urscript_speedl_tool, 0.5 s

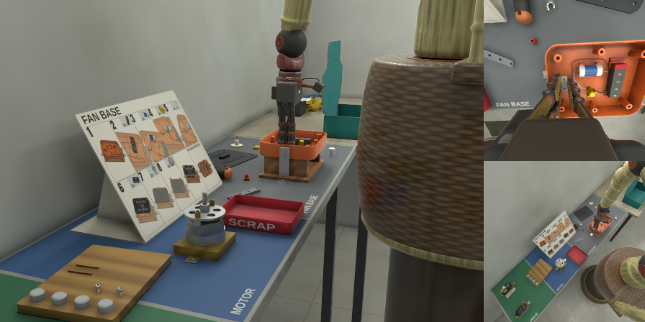R 128 324 1315, 0 100 1, 35 0 94, 12. Base. Camera 414, 0 27 96, 100 0 0

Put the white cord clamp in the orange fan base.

speedl(in_tool([0.000, -0.003, 0.025, 0.00, 0.00, 0.00]), a=5)
rq_move(240)
set_base([0.000, 0.000, 0.000])
